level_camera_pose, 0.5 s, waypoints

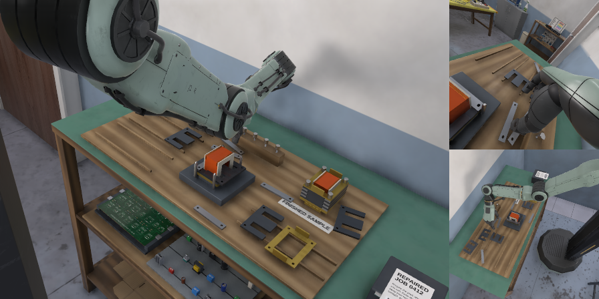R 47 679 1004, -7 99 -12, -85 0 52, 51, tips 19 7 149, 20 104 150, 8 52 90, -13 48 80. Base. Camera 744, 5 59 80, 100 -9 0
R512670501493599488415500552051t500500500i500500500m500500500r500500500 B500500500

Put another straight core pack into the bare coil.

R518670497494599489412500547051r500501500
